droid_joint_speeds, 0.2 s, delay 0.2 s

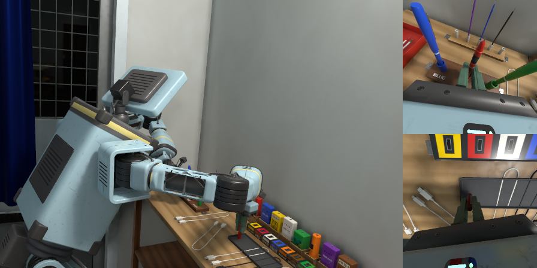R joints 120 61 -100 105 -92 81 -142, 496 -340 50, 0 0 -100, 10 -100 0, 12. L joints 135 7 -126 118 37 -83 130, 527 34 77, 83 4 -56, 5 -100 -1, 9. Torso joints 377. Base. Camera -399 -1254 678, 58 79 -21, 82 -57 9

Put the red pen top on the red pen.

[0.46, -0.09, 0.07, 0.05, 0.34, 0.38, 0.12, 1.00, 0.04, 0.02, 0.02, 0.02, 0.02, -0.01, -0.02, 1.00, -0.014, 0.000, 0.000, 0.00]
